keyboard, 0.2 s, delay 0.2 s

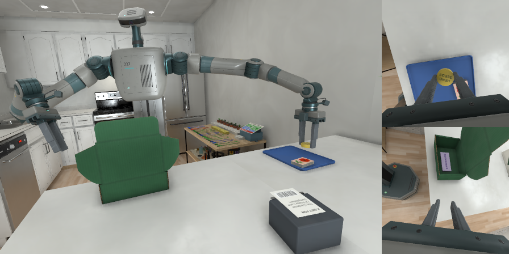R -518 216 722, 39 91 -16, 6 -20 -98, 35. L 549 325 917, 0 100 0, 32 0 -95, 52. Base. Camera 1325, -1 22 98, 100 6 0

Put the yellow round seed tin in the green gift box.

L> a62 r4 s11 x10
